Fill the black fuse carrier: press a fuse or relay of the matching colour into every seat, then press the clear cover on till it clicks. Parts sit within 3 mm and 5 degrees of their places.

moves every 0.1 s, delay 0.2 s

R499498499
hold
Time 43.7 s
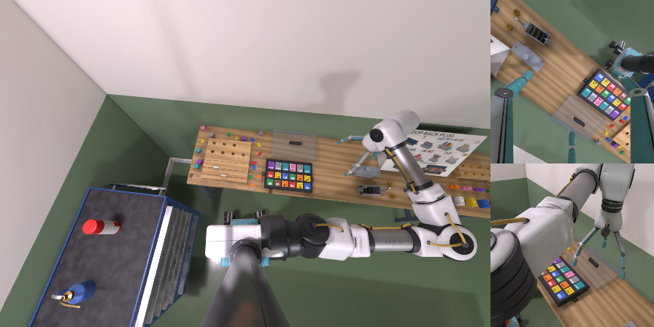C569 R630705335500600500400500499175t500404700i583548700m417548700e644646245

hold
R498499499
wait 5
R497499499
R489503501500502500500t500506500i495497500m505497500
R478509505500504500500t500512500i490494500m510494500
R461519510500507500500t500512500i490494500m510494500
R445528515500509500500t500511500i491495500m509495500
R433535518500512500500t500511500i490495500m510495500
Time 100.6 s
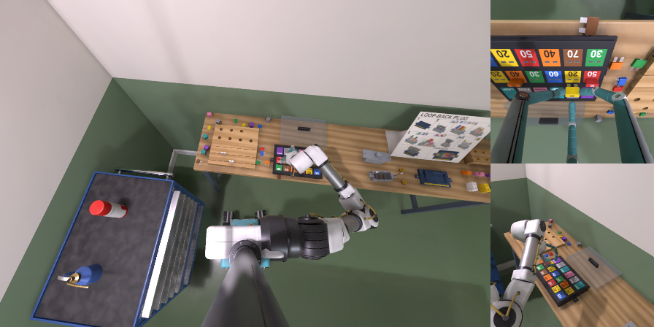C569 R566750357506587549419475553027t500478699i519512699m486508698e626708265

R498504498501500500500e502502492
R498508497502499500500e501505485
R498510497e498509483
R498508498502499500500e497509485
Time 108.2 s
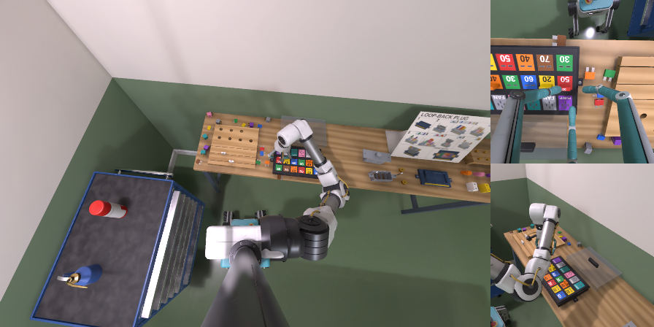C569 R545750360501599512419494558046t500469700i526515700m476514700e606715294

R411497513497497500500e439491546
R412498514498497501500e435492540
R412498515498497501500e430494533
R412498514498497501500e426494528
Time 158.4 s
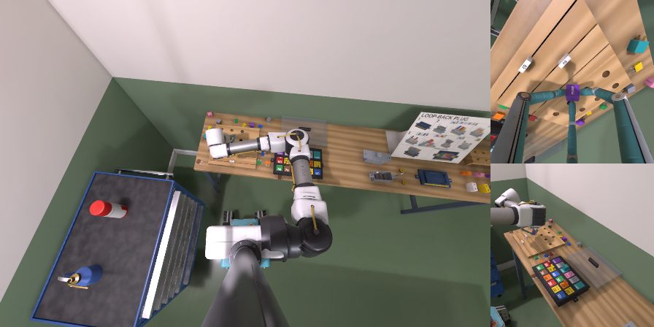C569 R482753380516592534488467594026t500480699i519512699m486508698e556677339

R587489500489530513500i498496499m498501500e582498471
R587490500488530512500t500504499i496495499m500499500e577496467
R587490500488529510500i495494498m501499500e570493464
R584492500488528509500i494494498m502499500e561492464
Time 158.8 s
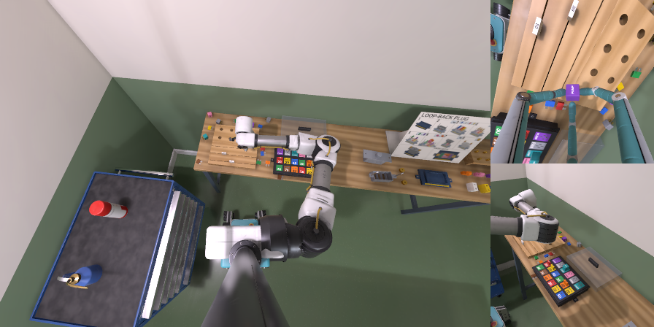C569 R510750379509598519524480595028t500480699i519512700m485509698e586677333

R572501500489525507500t500505499e547495468
R556511499491520505500
R535520499494513503500t500504499i495495499
R517524500i496495499m499501500
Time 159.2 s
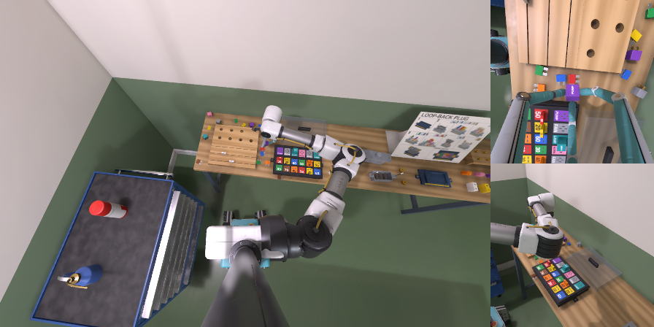C569 R536749378502600504554496584026t500480699i519511700m486508698e606675321

R505526499t500503499i497496499m498501500
R501524499t500502500m498501501
R504519498i498497499m498501501
R509512498t500504499i496495498m501500500
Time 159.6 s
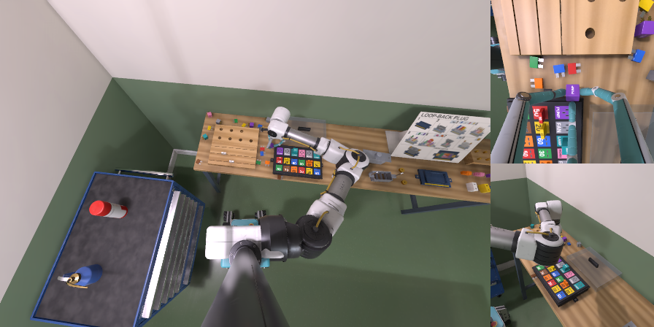C569 R542757378500600500561500580027t500480699i519512700m485508698e610678317

R511503498t500503499i497496499m501500500
R509497498500500499500m500500499
R506493498500500497500i498497499m496502501
R505491498499500492500t500502499i497498499m498501500
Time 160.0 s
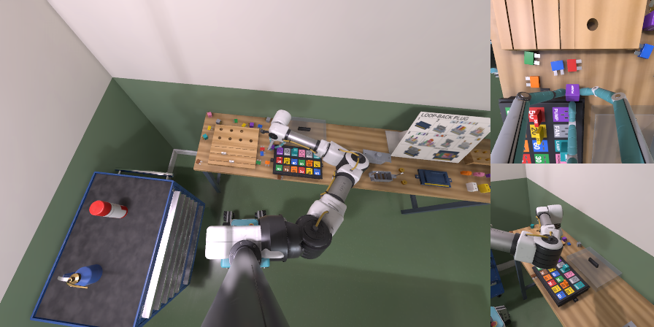C569 R545761378500600500560500580027t500479700i520511700m486508698e611680315

R503490498498500483500t500504499i493497498m501499500
R501489498496500473500t500505499i492496498m503498499
R498490499495500464500e445485544
R498492499495500460500i494495498e436476547
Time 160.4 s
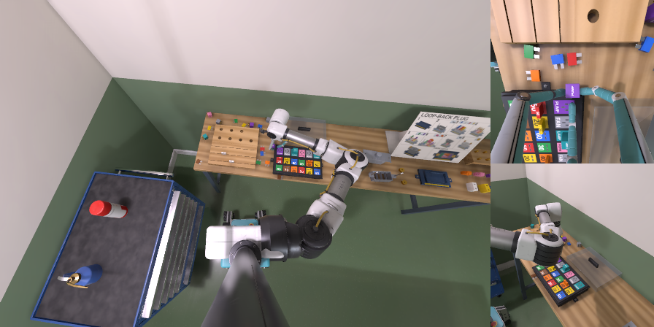C569 R547759378510599499560495580028t500480699i520511700m484509698e610679317

R499493500497500469500i495494498e449476535
R500492500499500482500i496495498e471483519
R500487499t500503499i497495499m499501501e491483508
R502481496e502476503
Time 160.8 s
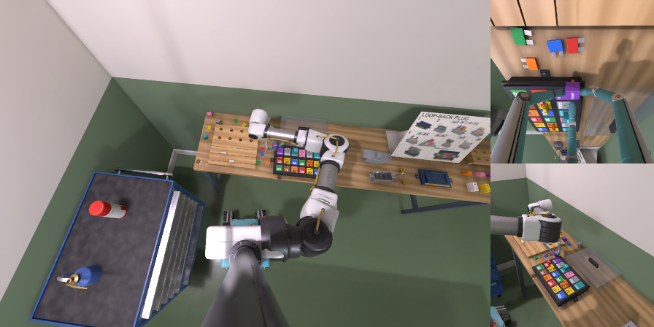C569 R550755377547588494555477581026t500480699i519512699m486508698e592673330

R515477490501500503500i496495499e519461496
R528478483501500505500e535458486
R529490482500500505500e535472484
R521503486
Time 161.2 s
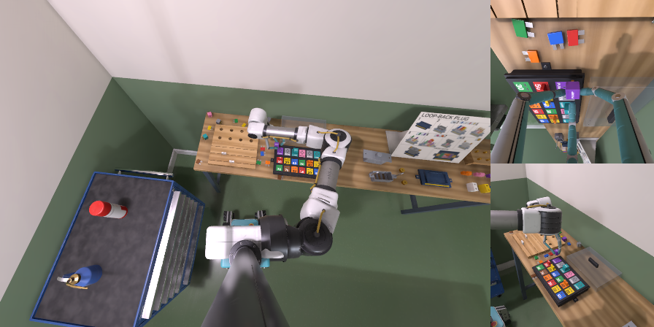C569 R553750375549587494554475580027t500480699i519512700m485509699e592665332

R508508494
R501505498
hold
hold
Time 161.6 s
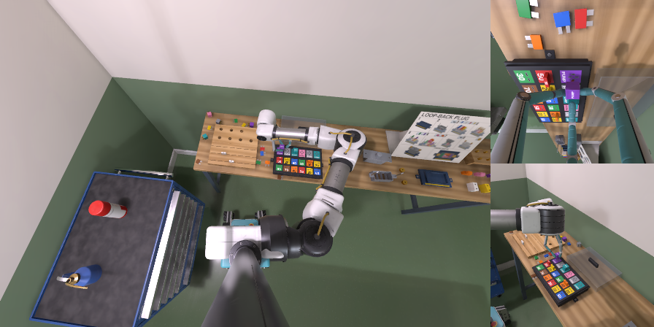C569 R559750372545589494555478581027t500480699i519512700m485509699e600658328

R499499499
hold
R499501500501500502500
R498504500502499505500
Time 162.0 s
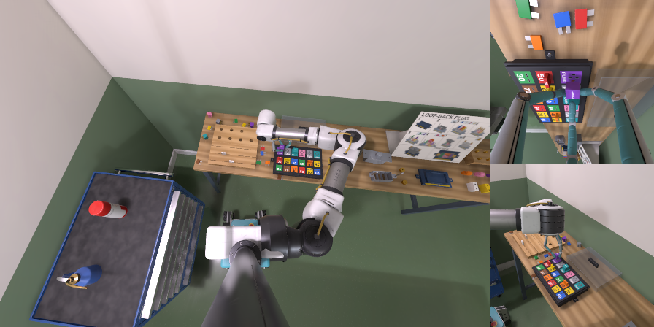C569 R559750372545589494555478581027t500480699i519512700m485509699e600659328

R498507500502499506500
R498508500
R499506499
R499504499
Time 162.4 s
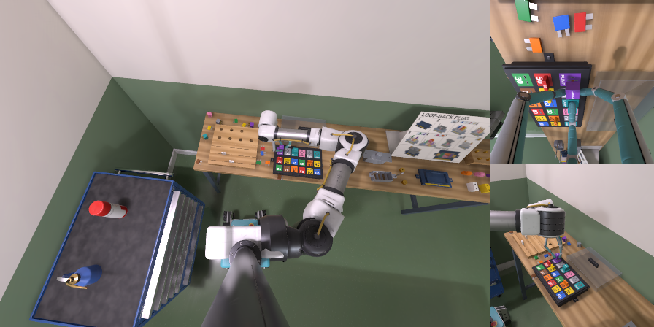C569 R559752372541591496555479581027t500480699i519512700m485509699e602659327

R501502499
R501502499
hold
R500501499
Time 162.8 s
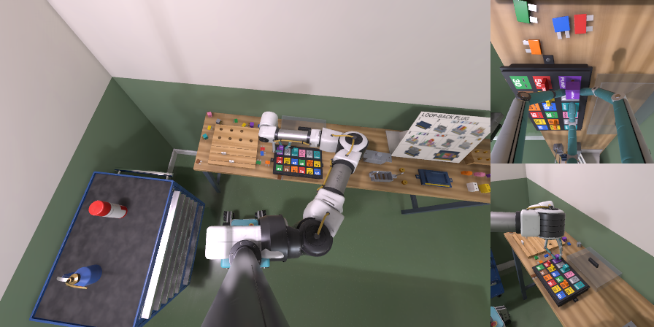C569 R559754372540591496555479581027t500480699i519512700m485509699e602661326

R500502499
R499503499
hold
hold
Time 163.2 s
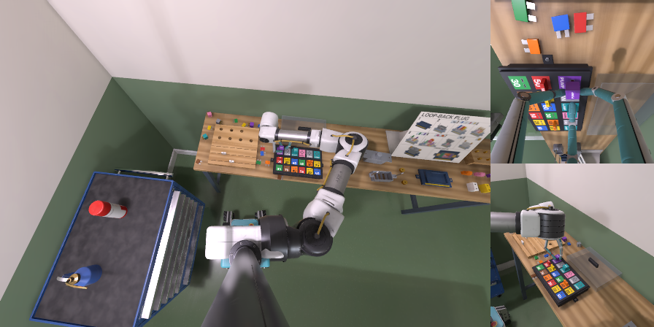C569 R559755372540591496555479581027t500480699i519512700m485509699e603661326

R498501499
hold
Ri496494498m501499499
hold
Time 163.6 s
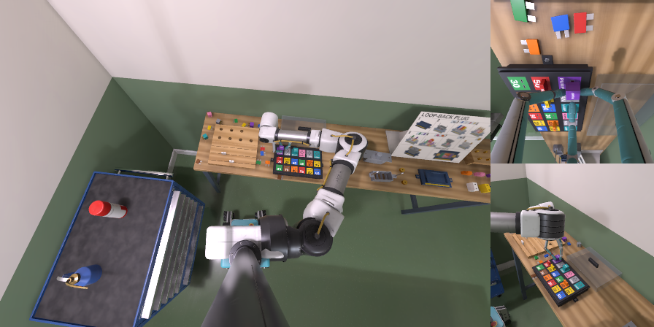C569 R559755373540591496555479581027t500480699i519512700m485509699e602661327

Rt500505499i494492498m503498499
Rt500510498i489489496m508496498
R498500498t500513496i485486494m512493496
R498501498t500513496i485486494
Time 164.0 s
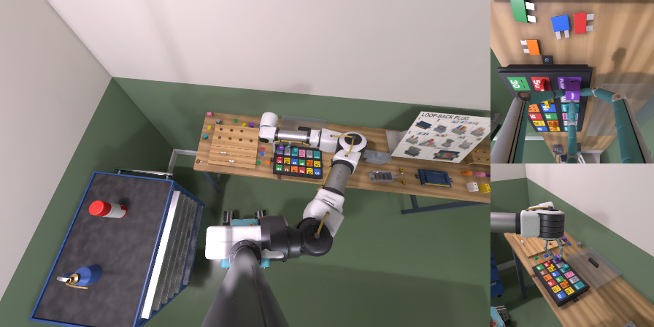C569 R559755373540591496555479581025t500480699i518512699m487507698e602661327

R498502498m505497497
R498504499i486485494m505497498
R498506499
R499507499
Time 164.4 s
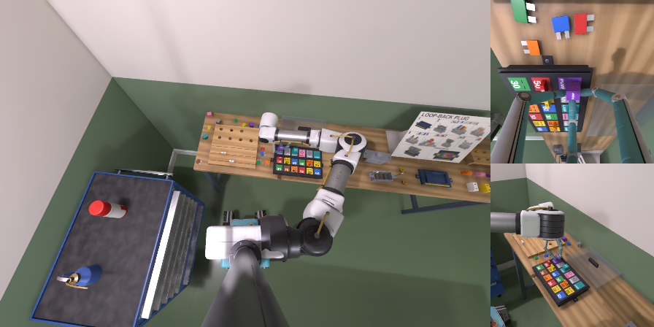C569 R559756372540591496555479581020t500482699i517512699m493505696e602661327

R499507499i487483494m505497498
hold
hold
hold
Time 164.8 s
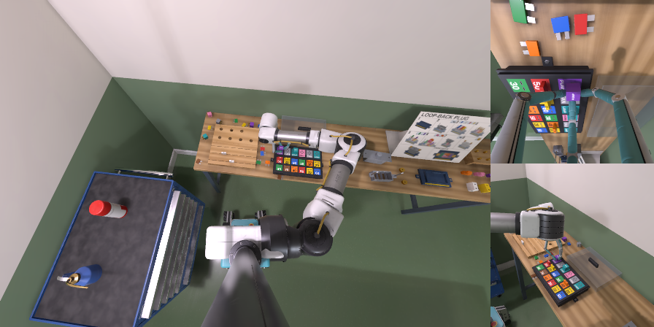C569 R559757373540591496555479581019t500482698i517512699m492505696e602662327

R499504499t500506499i494491498m503499499
R499502499t500500501i500500501m500500501
R499501499t500499500i501500500m499500500
R499499499t500499500i502500500m499501500
Rt500498499i502500499m498501499
R498496498m498501500
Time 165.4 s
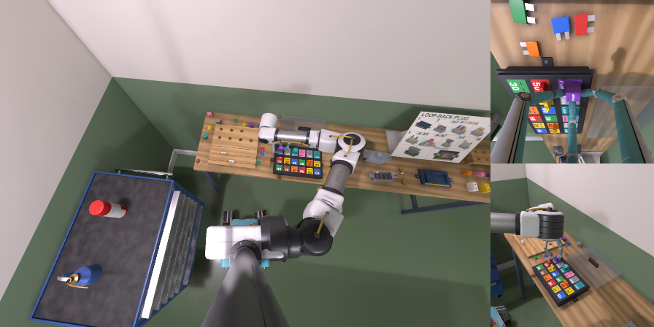C569 R559757373540591496555479581022t500480699i518514700m492505697e602662327

Ri501500500
R499497499
R499494499500500501500t500501500
R500491499500500502500m499501500
